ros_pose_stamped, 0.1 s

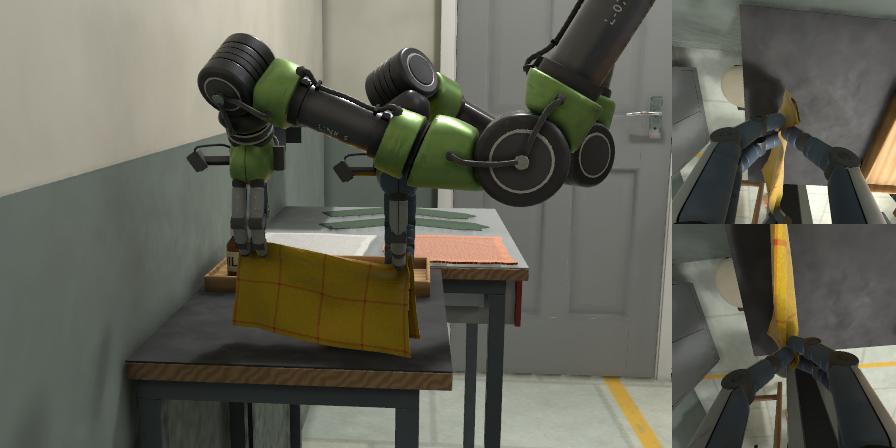R 399 122 922, 0 0 -100, 6 -100 0, 0, tips 0 2 144, 12 12 148, -12 18 145. L 591 125 935, 0 0 -100, 5 -100 0, 0, tips 0 6 142, 12 -7 145, -12 -8 146. Base. Camera 316 1102 1154, 16 -97 -19, -99 -17 -1
right_pose: {position: {x: 0.3992, y: 0.1223, z: 0.9223}, orientation: {x: -1.000, y: -0.030, z: 0.002, w: 0.001}}
right_gripper: {position: 0.0000}
right_thumb: {thumb_x: 0.0000, thumb_y: 0.0020, thumb_z: 0.1442}
right_index: {index_x: 0.0115, index_y: 0.0119, index_z: 0.1480}
right_middle: {middle_x: -0.0115, middle_y: 0.0184, middle_z: 0.1449}
left_pose: {position: {x: 0.5909, y: 0.1252, z: 0.9349}, orientation: {x: 1.000, y: 0.025, z: 0.001, w: 0.002}}
left_gripper: {position: 0.0000}
left_thumb: {thumb_x: 0.0000, thumb_y: 0.0056, thumb_z: 0.1422}
left_index: {index_x: 0.0115, index_y: -0.0073, index_z: 0.1449}
left_middle: {middle_x: -0.0115, middle_y: -0.0081, middle_z: 0.1456}
base: {forward: 0.0000, left: 0.0000, turn_left: 0.000}

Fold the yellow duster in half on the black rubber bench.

right_pose: {position: {x: 0.4015, y: 0.0880, z: 0.9014}, orientation: {x: -1.000, y: -0.028, z: 0.002, w: -0.001}}
right_thumb: {thumb_x: 0.0000, thumb_y: 0.0107, thumb_z: 0.1397}
right_index: {index_x: 0.0115, index_y: -0.0026, index_z: 0.1423}
right_middle: {middle_x: -0.0115, middle_y: 0.0172, middle_z: 0.1443}
left_pose: {position: {x: 0.5923, y: 0.0899, z: 0.9098}, orientation: {x: 1.000, y: 0.024, z: 0.001, w: 0.002}}
left_thumb: {thumb_x: 0.0000, thumb_y: 0.0005, thumb_z: 0.1398}
left_index: {index_x: 0.0115, index_y: -0.0012, index_z: 0.1419}
left_middle: {middle_x: -0.0115, middle_y: -0.0021, middle_z: 0.1432}
base: {forward: 0.0001, left: 0.0000, turn_left: 0.000}
